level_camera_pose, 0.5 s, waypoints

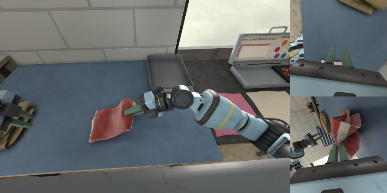R -65 403 234, -91 41 -7, 41 91 3, 8. L -417 382 190, -1 98 18, -10 -18 98, 20. Base. Head -4 52. Camera 1328, 0 79 62, 100 0 0
R484601309409541493541591503008 L396596297499598518490482598020 B500500500 E500500

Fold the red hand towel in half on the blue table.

R499612310409540493540592503004 L396596298500599517490483598019 E500499
